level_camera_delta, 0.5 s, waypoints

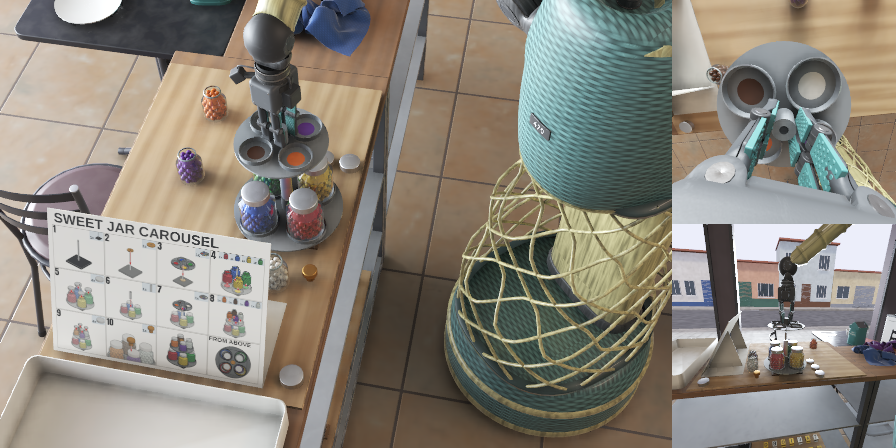R -142 1309 1207, 1 100 0, 57 0 82, 25. Base. Camera 2388, -2 80 60, 100 3 0

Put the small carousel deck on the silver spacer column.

R500509500500500500487 B500500500
